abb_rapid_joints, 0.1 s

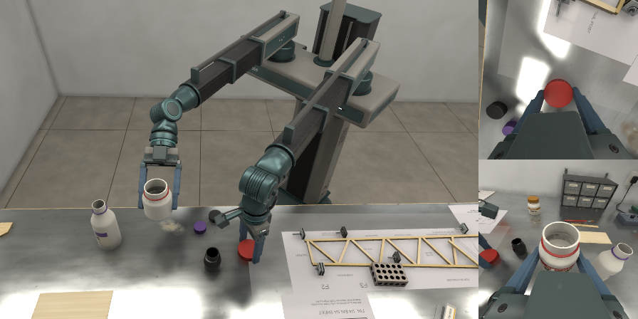R joints -11 157 159 41 -43 -50, 907 99 133, 64 57 -51, 67 -74 0, 67. L joints 10 171 174 0 -90 150, 786 296 17, 0 0 -100, 35 93 0, 56. Torso joints 763. Camera 1209 564 772, -59 -45 -67, -65 75 6
T_ROB_R: MoveAbsJ [-10.7,156.6,158.6,40.9,-42.7,-50.0], vmax, fine, tool0;
T_ROB_R: g_MoveTo 66.8;
T_ROB_L: MoveAbsJ [9.7,171.3,174.2,-0.1,-90.1,149.5], vmax, fine, tool0;
T_ROB_L: g_MoveTo 56.4;
Set_torso [762.8];

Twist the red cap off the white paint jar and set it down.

T_ROB_R: g_MoveTo 57.1;
T_ROB_L: MoveAbsJ [9.7,171.5,174.4,-0.1,-90.1,149.5], vmax, fine, tool0;
T_ROB_L: g_MoveTo 79.4;
